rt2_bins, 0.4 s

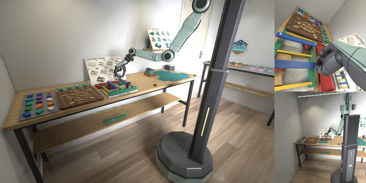R 702 137 118, 2 1 -100, 81 58 2, 24, tips 20 34 148, 31 77 150, 8 79 149, -14 51 67. Base. Camera -40 1166 488, 43 -81 -39, -88 -47 1

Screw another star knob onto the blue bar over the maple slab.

0 128 128 123 128 128 128 234 128 128 128 128 128 128 128 128 128 128 128 128 128 128 128
